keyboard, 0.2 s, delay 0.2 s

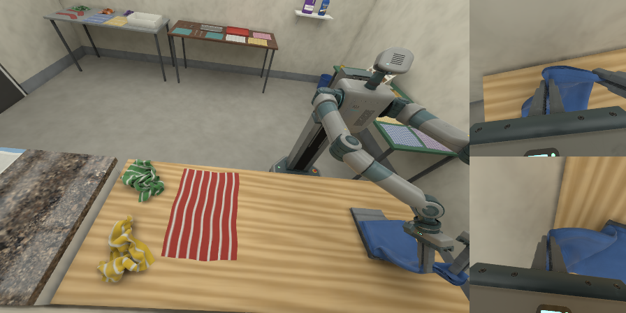R 826 716 87, 22 72 -66, 4 67 74, 6. L 954 717 79, -21 83 -52, -98 -14 16, 7. Base. Camera 1752, 8 77 63, 99 -11 0

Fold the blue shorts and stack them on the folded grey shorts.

R> r5 w12 x1 L> d1 r4 w12 k1
